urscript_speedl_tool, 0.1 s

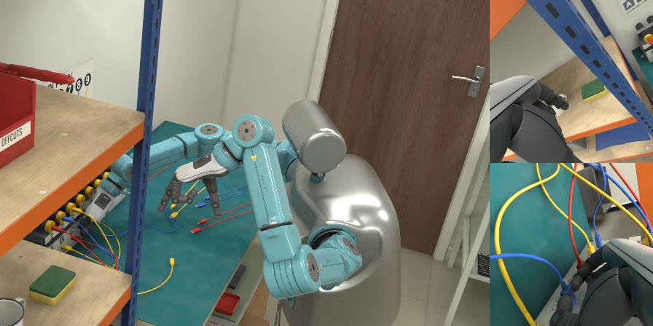R -314 1122 1620, -46 88 14, -22 4 -97, 4, tips 21 33 106, 19 59 107, 7 45 63. L -12 727 1175, 0 100 0, 100 0 9, 72, tips 15 12 123, 16 -105 124, 6 -44 74. Base. Camera 1938, 7 46 89, 99 -14 0

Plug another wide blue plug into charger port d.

speedl(in_tool([0.025, 0.005, -0.013, 0.00, 0.00, 0.00]), a=5) # right
rq_move(255) # right
set_thumb([0.017, -0.039, 0.039]) # right
set_index([-0.006, 0.042, 0.029]) # right
set_middle([0.000, 0.000, 0.000]) # right
speedl(in_tool([0.000, 0.000, 0.000, 0.00, 0.00, 0.00]), a=5) # left
rq_move(64) # left
set_thumb([0.000, 0.000, 0.000]) # left
set_index([0.000, 0.000, 0.000]) # left
set_middle([0.000, 0.000, 0.000]) # left
set_base([0.000, 0.000, 0.00])
